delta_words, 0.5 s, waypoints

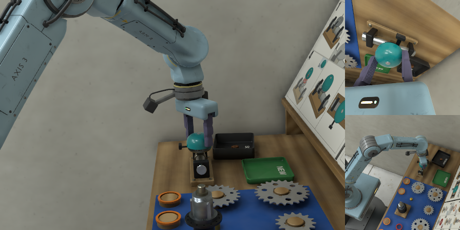R 15 355 1000, 0 100 0, -57 0 82, 56. Camera 440, -2 29 96, 100 8 0

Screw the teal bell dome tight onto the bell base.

R right 31 down 1 away 1 cw 67 close 9
